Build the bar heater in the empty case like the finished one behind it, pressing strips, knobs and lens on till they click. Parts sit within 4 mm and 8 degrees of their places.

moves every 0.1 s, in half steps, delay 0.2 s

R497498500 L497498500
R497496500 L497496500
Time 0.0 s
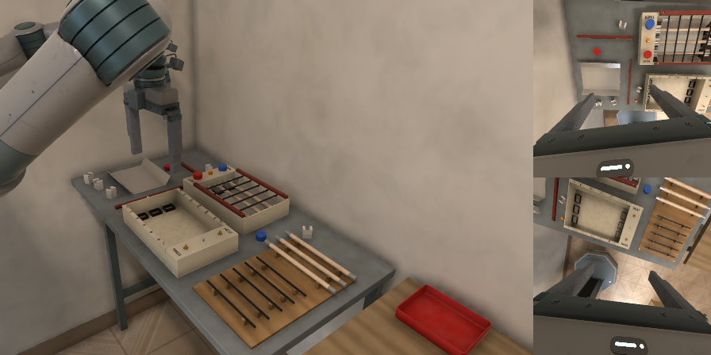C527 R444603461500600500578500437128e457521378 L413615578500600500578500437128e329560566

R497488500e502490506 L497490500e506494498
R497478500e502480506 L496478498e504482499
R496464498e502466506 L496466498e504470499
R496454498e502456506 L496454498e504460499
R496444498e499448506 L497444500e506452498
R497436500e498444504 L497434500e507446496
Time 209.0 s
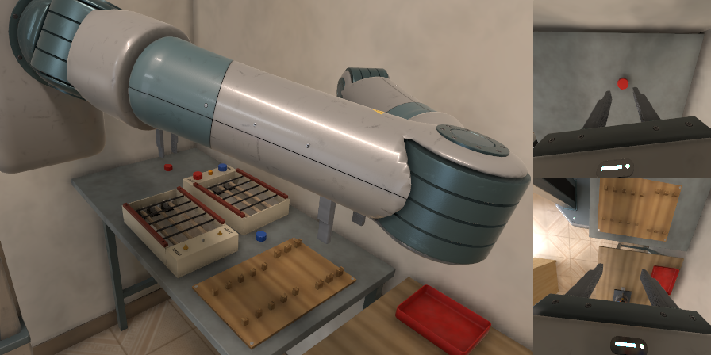C527 R543612412500600500576500565088e542544327 L412673619500600499564500577050e357562570

hold
L500500497500500500500
hold
hold
L499498498
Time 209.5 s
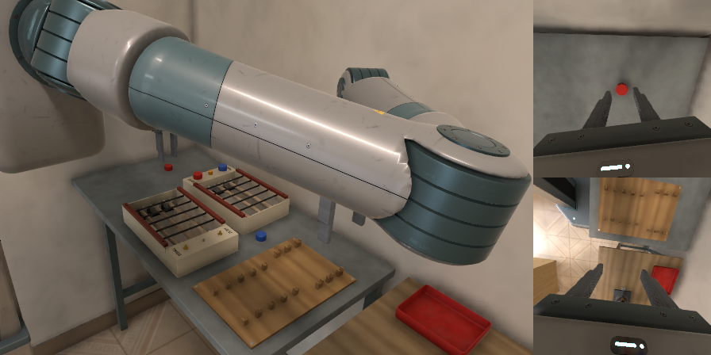C527 R543612412500600500576500565088e542543327 L412675619500600500563500577050e359564569

L499500498
L497512497
L497528497
L497540497
L499542498
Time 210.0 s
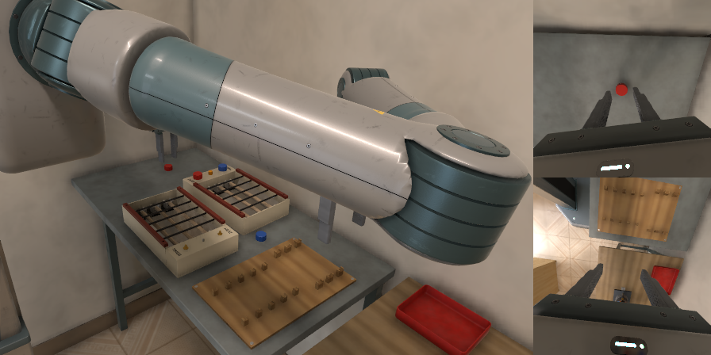C527 R543612412500600500576500565088e542543327 L412678619500600500563500577050e360565569

L500538500
L500532497
L497520497
hold
hold
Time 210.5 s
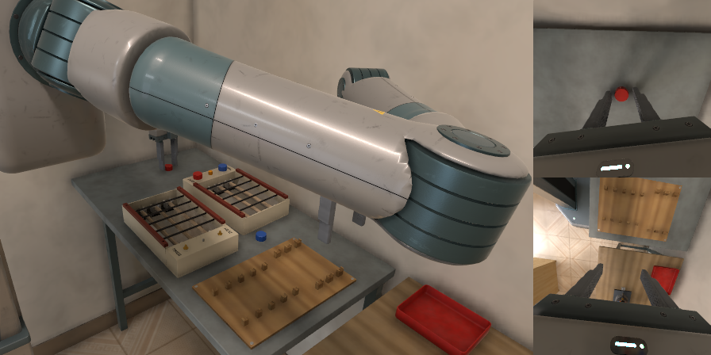C527 R543612412500600500576500565088e542543327 L412685619500600499563500577050e364570567

L499498498500500500460
L499498498500500500460
L499498498500500500460
L499498498502500499490
L499494498502500499490
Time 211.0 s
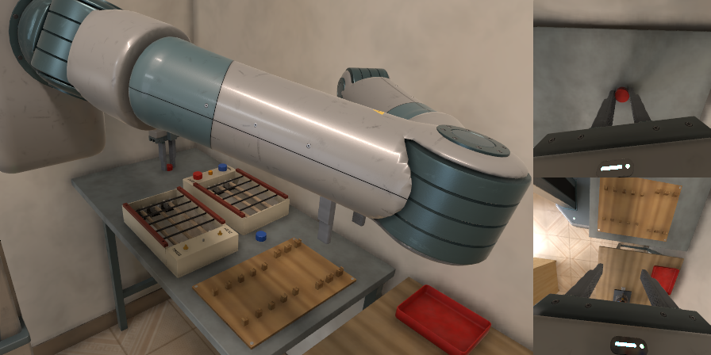C527 R543612412500600500576500565088e542543327 L412685619500600500563500577031e364570567

L499478498500500500490
L499458498500498500500
L500426497500494500500
L502404490500486500500e461438519
L511396470500474500500
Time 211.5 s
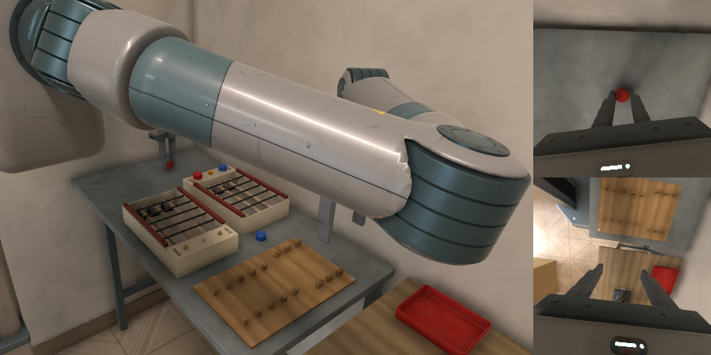C527 R543612412500600500576500565088e542543327 L412680619500600500562500578031e361567568

L523404447498462501500
L534428425498454501500
L542450416497452500500
L549470402499450498500
L553482391499450498500
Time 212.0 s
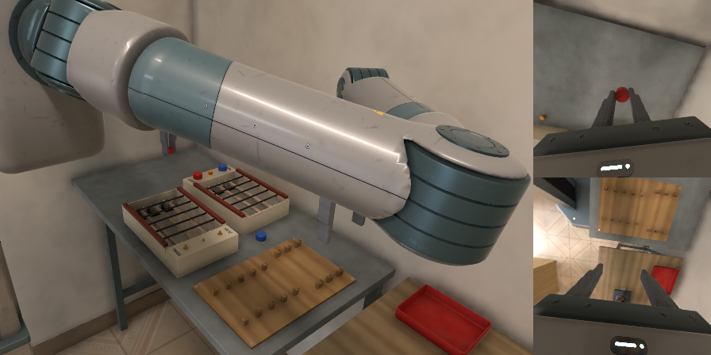C527 R543612412500600500576500565088e542544327 L417662609500600501540500591030e352555571

L559490381500450500500
L564496374498450501500
L564498371497450500500
L566498370499450498500
L564498371499452498500e547524500
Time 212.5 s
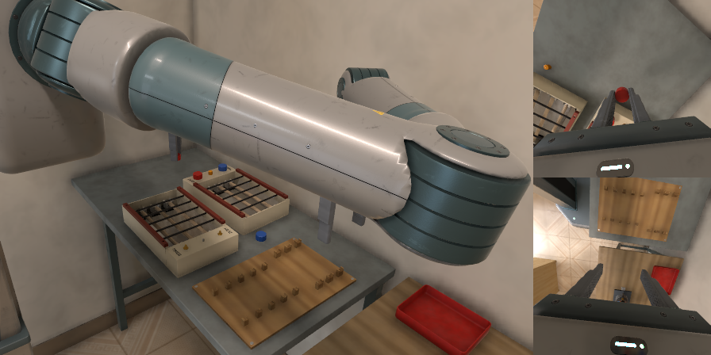C527 R543612412500600500576500565088e542544327 L431660582500600500502500600030e354557571

L564498371500452500500
L563498370500452500500
L564498371500450500500
L563498370499450498500
L564498371497450500500
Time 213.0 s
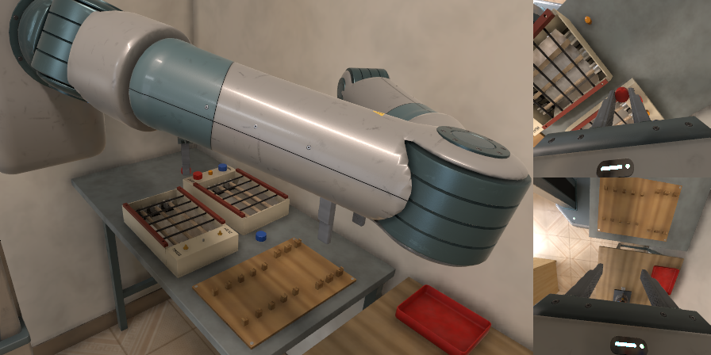C527 R543612412500600500576500565088e542544327 L443660558500600501471499596030e364563570

L564498371499450498500
L564500371500450500500e592550473
L563498372500452500500
L563498372500452500500
L562498371500452500500
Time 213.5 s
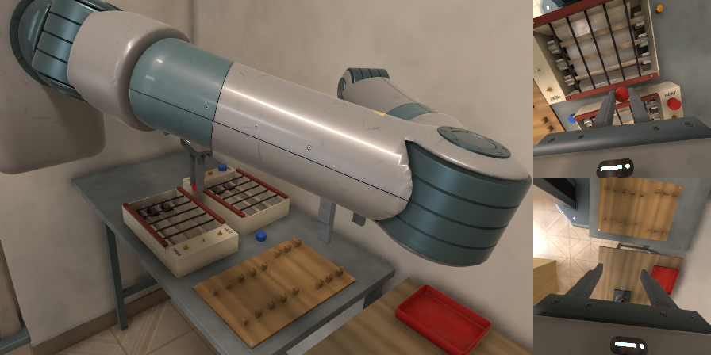C527 R543612412500600500576500565088e542543327 L458660528500600500436500577030e381574565

L563500372500450500500
L561500376499450498500
L558502385499450498500e591552437
L551504398499454498500
L542510413500460500500
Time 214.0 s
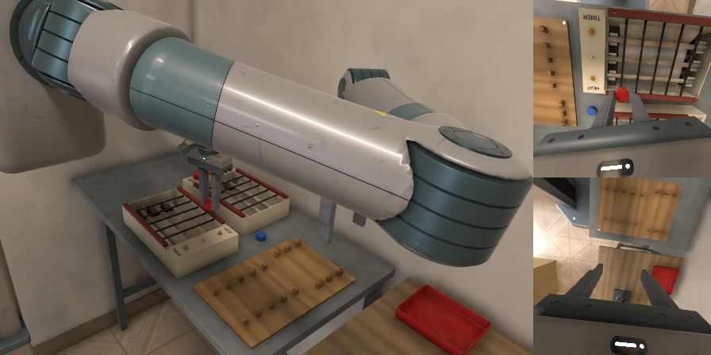C527 R543612412500600500576500565088e542544327 L470660504500600500415500553030e401587553

L530516436500470500500
L520520455500480500500
L509516477
L504508489500496497500
L499502498500498497500
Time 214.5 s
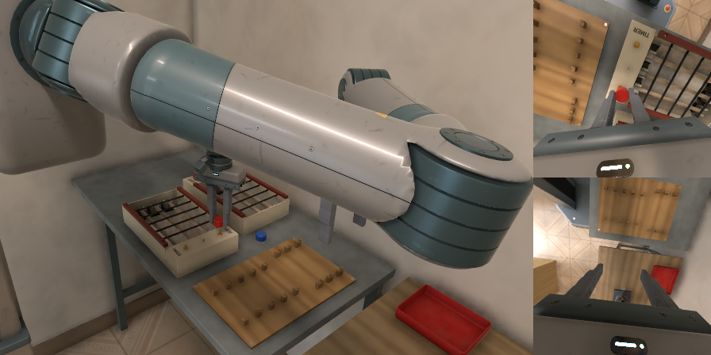C527 R543612412500600500576500565088e542544327 L477664491499600500406499534030e411594543

hold
hold
hold
hold
hold
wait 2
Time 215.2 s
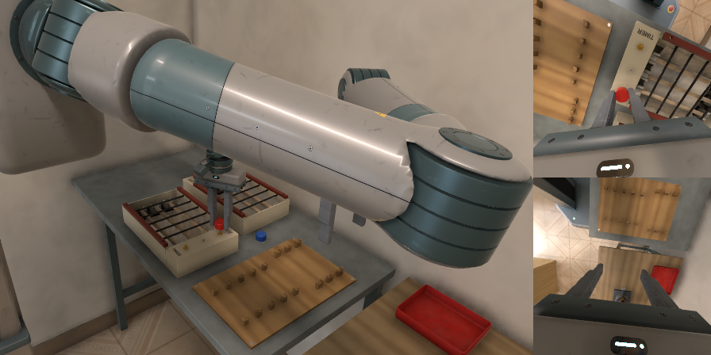C527 R543612412500600500576500565088e542544327 L477664490500600500406500533030e410594543

hold
L497508500
L496516498
L496522498
L496520498500500500500
L497518500
L497516500
L497512500
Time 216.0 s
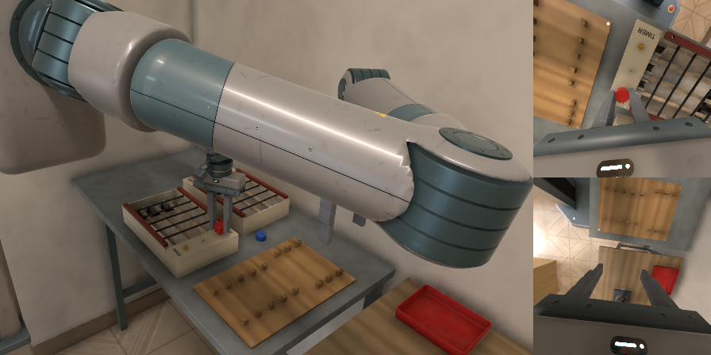C527 R543612412500600500576500565088e542544327 L477668490500600500406500533031e410596542

hold
hold
L497506500
L496510498
L496516498
L496520498
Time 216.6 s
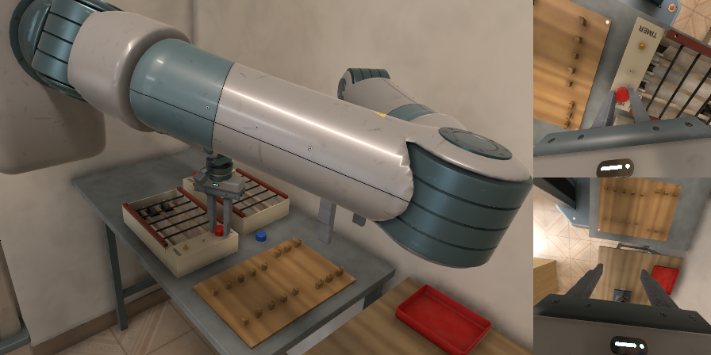C527 R543612412500600500576500565088e542544327 L477669490500600500406500533030e409596542

L496522498
L496524498
hold
hold
L496516498
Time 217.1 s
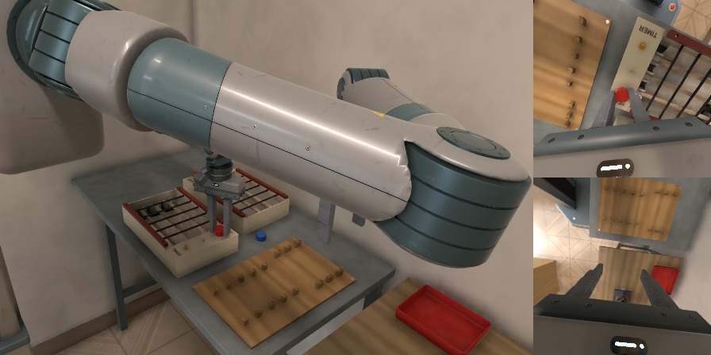C527 R543612412500600500576500565088e542544327 L477670490501600500406500533031e410596541

L496508498
L496500498
L496496498
hold
L496496498
hold
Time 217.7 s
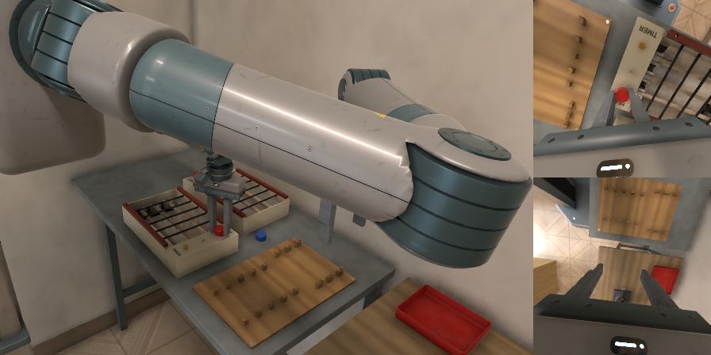C527 R543612412500600500576500565088e542544327 L477670490500600500406500533030e410597542

hold
hold
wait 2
L496486498
L496476498
L496468498
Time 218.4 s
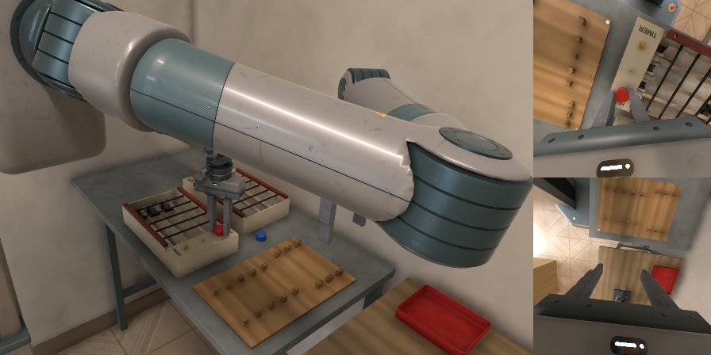C527 R543612412500600500576500565088e542544327 L477669490500600500406500533030e409596542

L499470498
L498478501
hold
hold
hold
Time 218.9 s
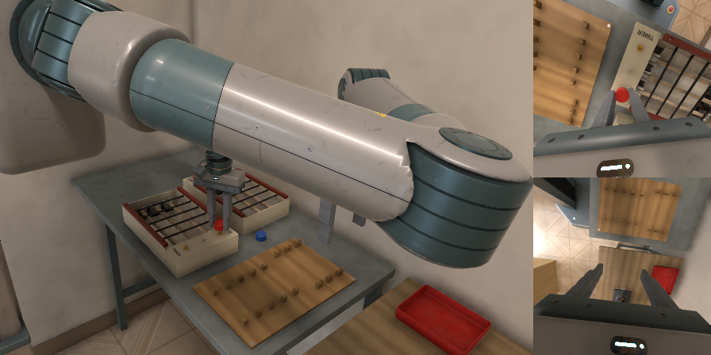C527 R543612412500600500576500565088e542544327 L477664490500600500406500533030e410595543

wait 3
L498508501
L498518501
L498522501
L498520501
L498518501
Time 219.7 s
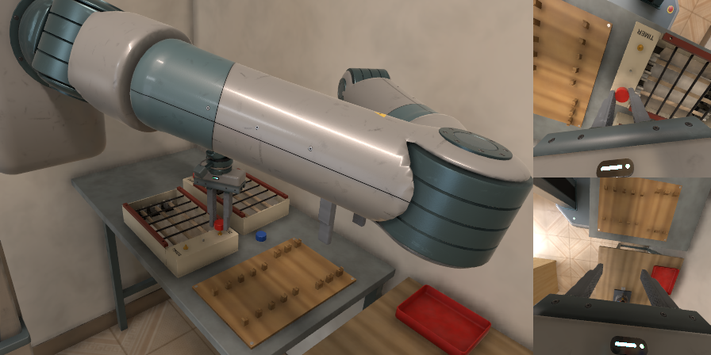C527 R543612412500600500576500565088e542544327 L477666490500600500406500533030e410595542

L497518500
hold
L497506500
hold
hold
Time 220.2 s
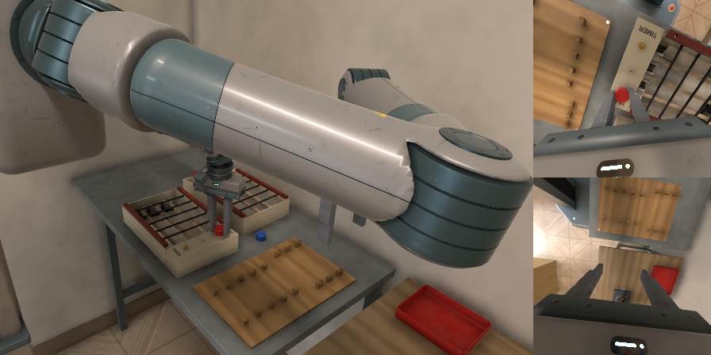C527 R543612412500600500576500565088e542544327 L477670490500600500406500533030e409597541

L497506500
L497512500
L497518500
L497524500
L497526500
L496528498
hold
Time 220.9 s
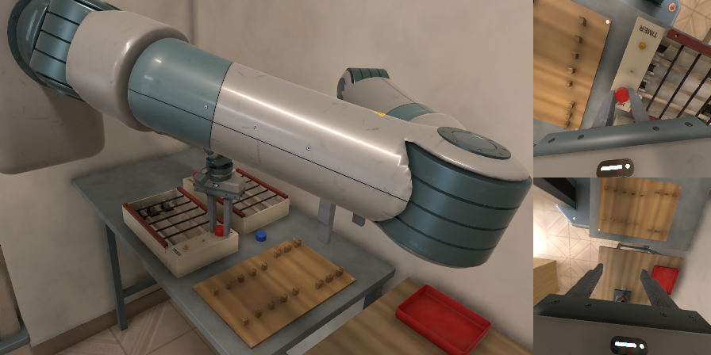C527 R543612412500600500576500565088e542544327 L477670490500600500406500533031e409597541

hold
L496516498
L496504498
L496498498
L497492497
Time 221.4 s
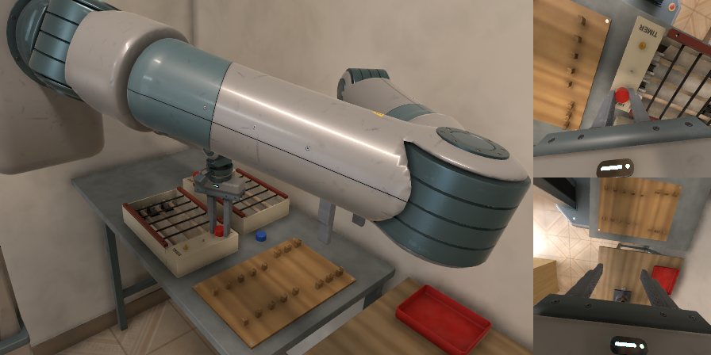C527 R543612412500600500576500565088e542544327 L477670490500600500406500533030e409597541

L497490497e505490503
hold
hold
hold
hold
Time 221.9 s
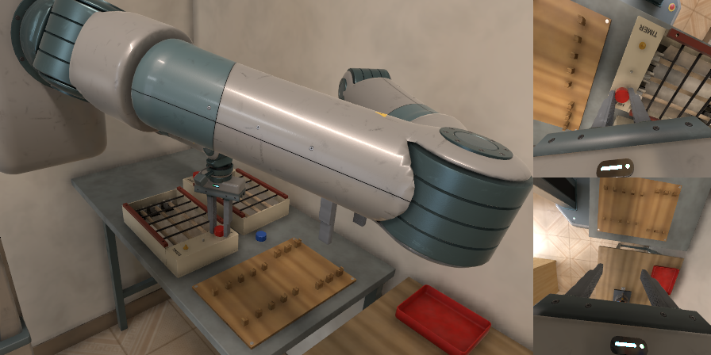C527 R543612412500600500576500565088e542543327 L477670490500600500406500533030e409596541

hold
hold
L498490501500500500514
hold
hold
L496500501
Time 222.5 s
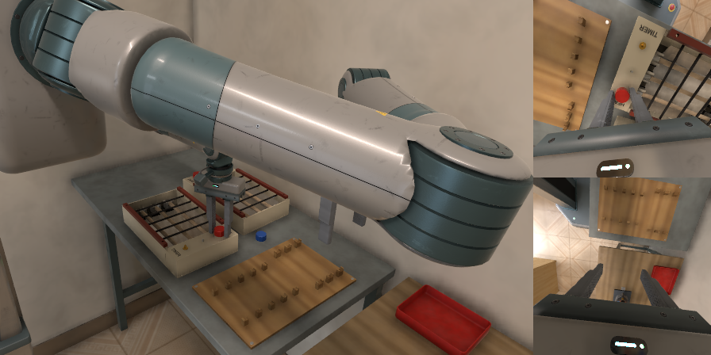C527 R543612412500600500576500565088e542543327 L477669490500600500406500533044e410596542

L496500501
L497484500
L503466503500496500500
L525454518500488500500
L551458536500478500503
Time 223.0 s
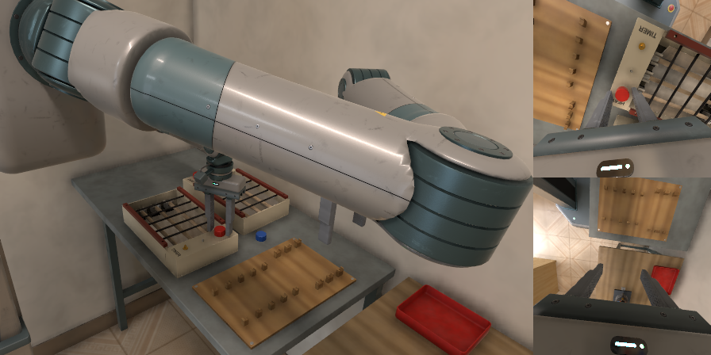C527 R543612412500600500576500565088e542543327 L477667490500600500405500533044e410595542

L579470551500468500500
L596484563500460500500
L605500566500456500500
L602518566500454500500
L583542556502456499500
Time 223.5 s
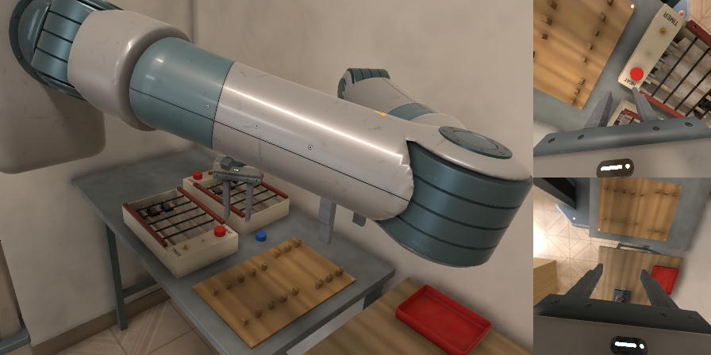C527 R543612412500600500576500565088e542543327 L496662501499600500400499507047e419591540

L561562543500458497503
L533564524502468496500
L516554513502478496500
L504534505502488499500
hold
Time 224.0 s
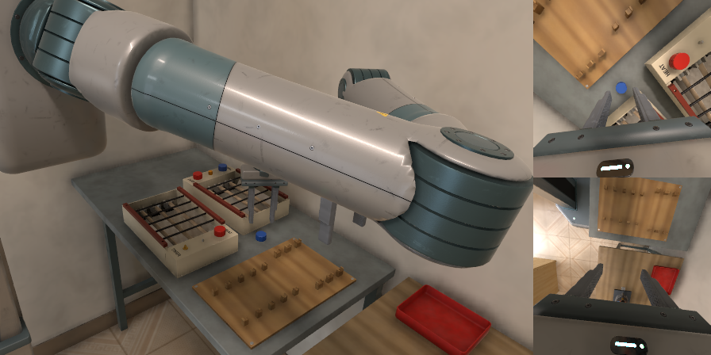C527 R543612412500600500576500565088e542543327 L506673508500600500402500483050e425594533

hold
L497500500
hold
hold
hold
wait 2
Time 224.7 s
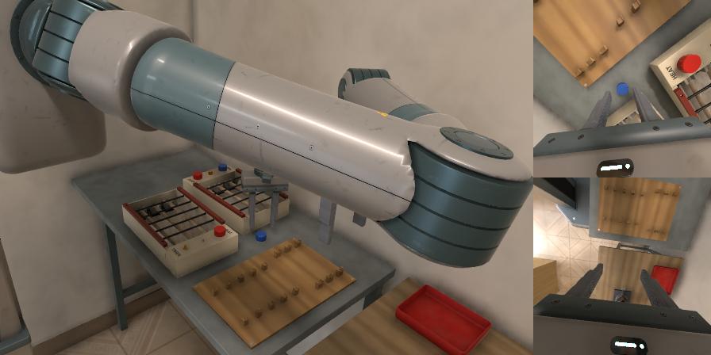C527 R543612412500600500576500565088e542543327 L506675508500600500402499481050e426594532

L496496501
hold
hold
L497498500
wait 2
L497514500
L496528498
L496540498
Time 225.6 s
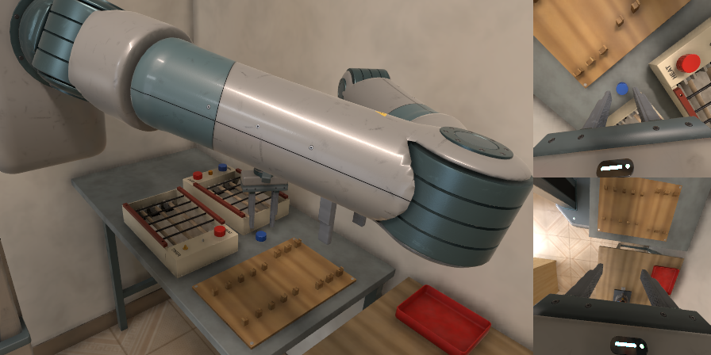C527 R543612412500600500576500565088e542543327 L506676508500600500402500481050e425595532

L496542498
L497540500
L497534500
L497520500
hold
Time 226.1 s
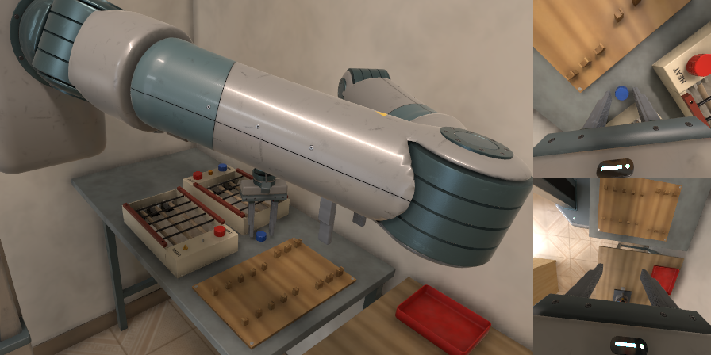C527 R543612412500600500576500565088e542543327 L506684508499600500402499481050e426597529

hold
L497498500502500499460
L497498500502500499460
L497498500500500500469
hold
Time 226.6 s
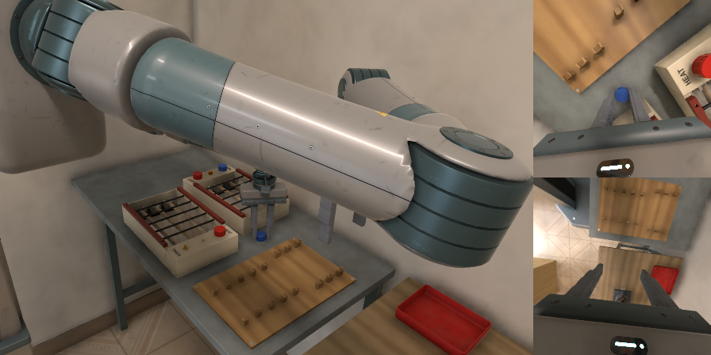C527 R543612412500600500576500565088e542543327 L506685508500600500402500481031e426598528

L498496501
L498482501
L497462500
L497434500499502498500
L493412498499506498500
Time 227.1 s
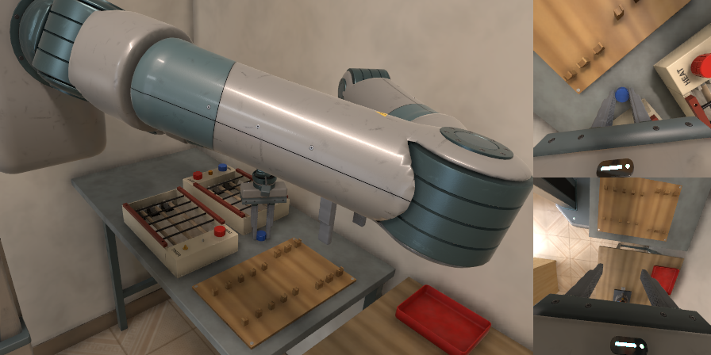C527 R543612412500600500576500565088e542543327 L506682508500600500402500481031e425597529

L477398488500514500500
L456398469500522500500
L431418451501528502500
L409442438500530503500e463494533
L396470428500530503500e458506525
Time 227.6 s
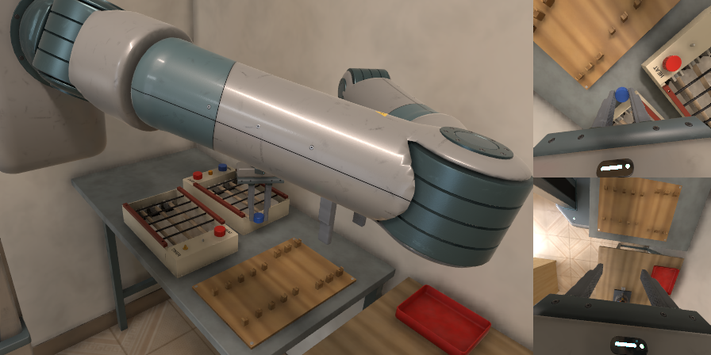C527 R543612412500600500576500565088e542543327 L501664504501600500400501492031e422592537

L389486423498528501500
L388496419498526501500
L387500420498526501500
L388502419500526503500
L390504420500528503500
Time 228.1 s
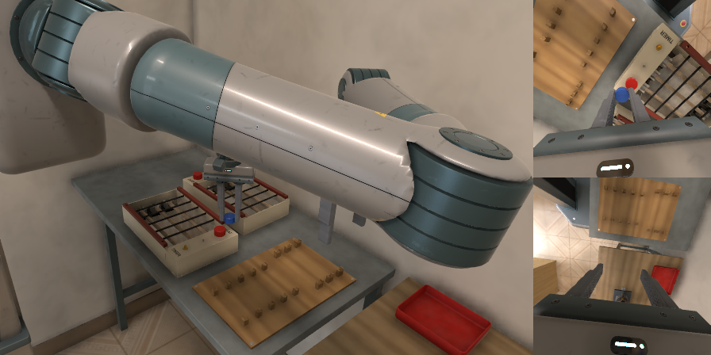C527 R543612412500600500576500565088e542544327 L477660487501600500401501514031e412595541

L397506427498526501500
L407512435498526501500e472520492
L429518452498518501500e481516493
L453522469498512501500
L476516484498506501500
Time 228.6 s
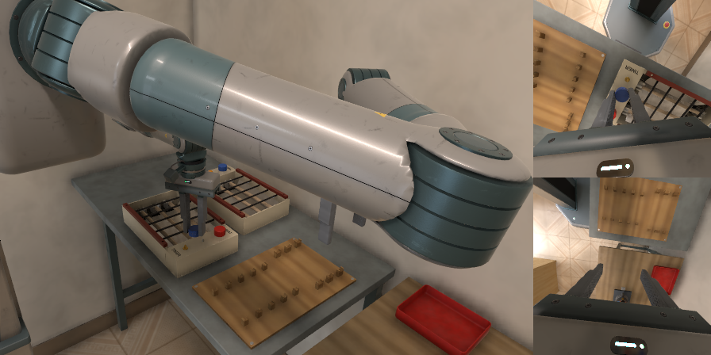C527 R543612412500600500576500565088e542544327 L459662474500600500405500530031e405601540

hold
hold
hold
hold
hold
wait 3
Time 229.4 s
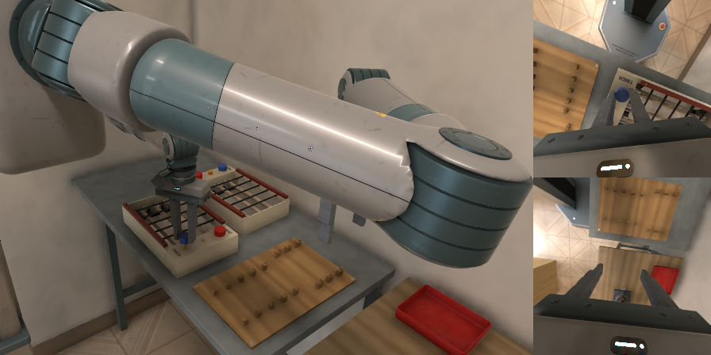C527 R543612412500600500576500565088e542544327 L456664472500600500405500533031e404602539

hold
L497508500502500499500
L496514498
L496520498
L496518498
L497518500
L497516500
L498512501
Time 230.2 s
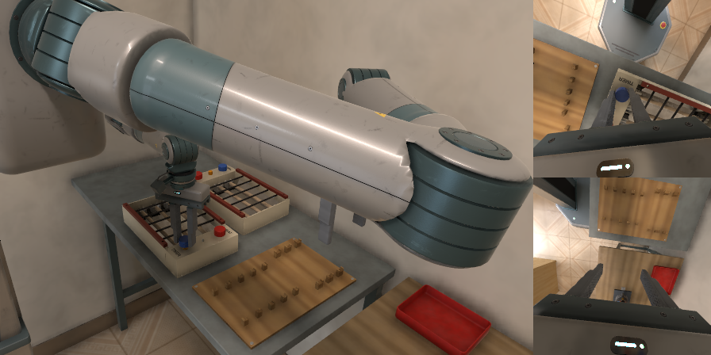C527 R543612412500600500576500565088e542544327 L456667472500600500405500533031e403603538

hold
hold
L497500500
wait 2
L497506500
L497510500
L497516500
L497520500
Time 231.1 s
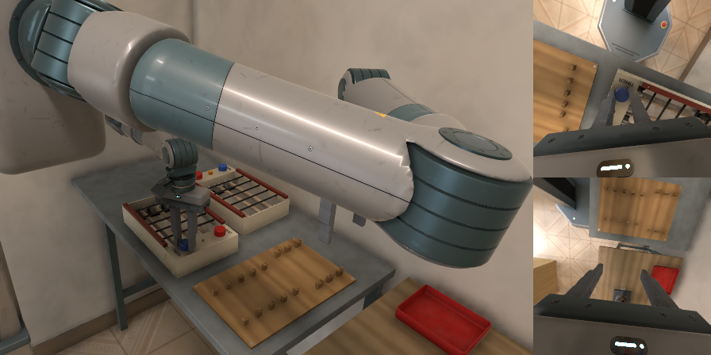C527 R543612412500600500576500565088e542544327 L456669472500600500406500533031e402604538

L497522500
L497524500
hold
hold
L496514501
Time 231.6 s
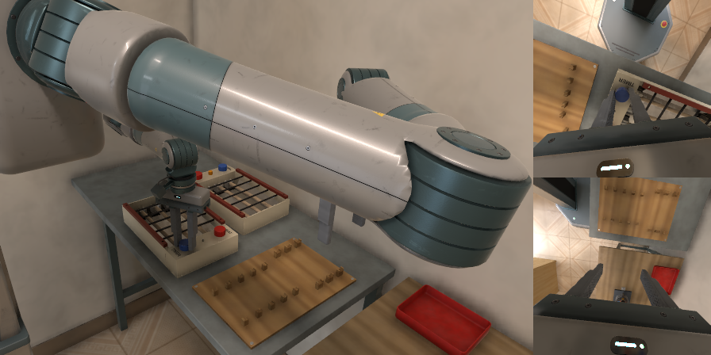C527 R543612412500600500576500565088e542544327 L456669472500600500406500533031e402604537

L496504501
L496498501
L496494501
hold
hold
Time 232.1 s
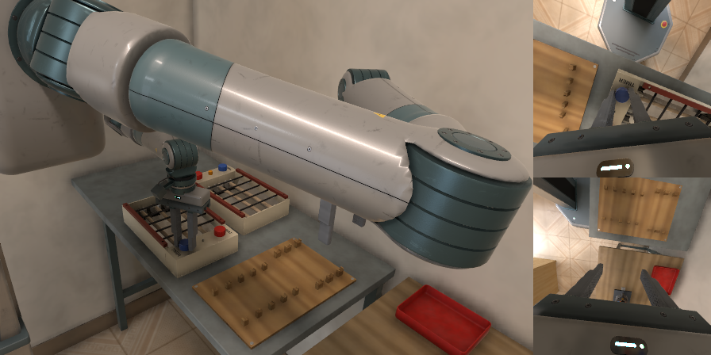C527 R543612412500600500576500565088e542544327 L456670472500600500406500533031e402604537

L497496500
hold
hold
L497498500
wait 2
L497488500
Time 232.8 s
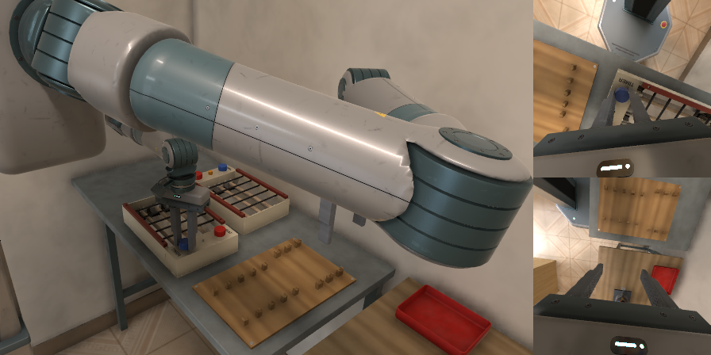C527 R543612412500600500576500565088e542544327 L456669472500600500405500533031e402604538

L497478500
L497470500
L497470500
L497478500
hold
hold
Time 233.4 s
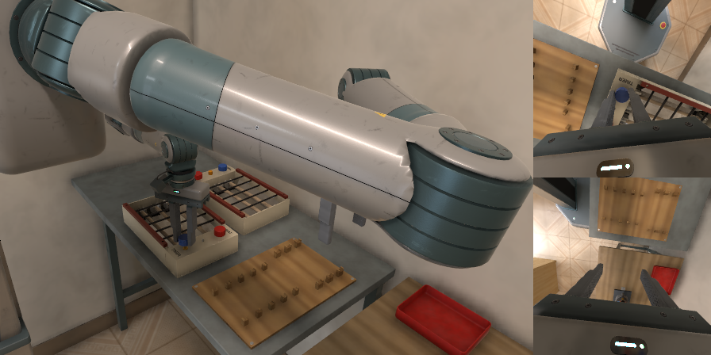C527 R543612412500600500576500565088e542544327 L456664472500600500406500533031e403603538

hold
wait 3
L498508501
L498516501
L498522501
L498520501
